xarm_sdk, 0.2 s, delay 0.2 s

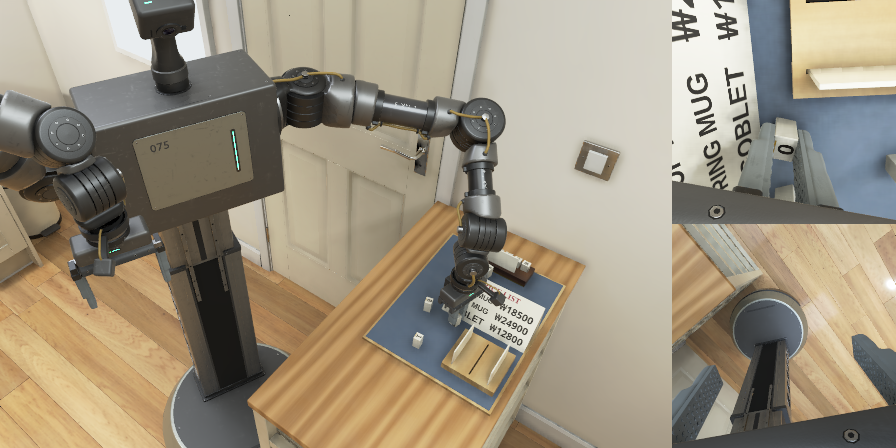R 336 -192 432, 0 0 -100, 0 -100 0, 110. L 427 481 42, 0 0 -100, 15 -99 0, 17. Base. Camera 1027 -174 1129, -65 35 -68, 47 88 0
right.set_servo_cartesian([335.6, -192.4, 432.3, -179.8, -0.1, 0.0])
right.set_gripper_position(850)
left.set_servo_cartesian([426.8, 481.3, 41.6, 180.0, 0.2, 8.9])
left.set_gripper_position(129)
base.move(0.0, 0.0, 0.0)

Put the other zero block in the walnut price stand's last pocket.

right.set_servo_cartesian([335.5, -192.4, 432.4, -179.8, -0.1, 0.0])
left.set_servo_cartesian([419.6, 490.1, 100.8, 180.0, 0.1, 9.3])
left.set_gripper_position(0)
base.move(-0.1, 0.0, 0.0)
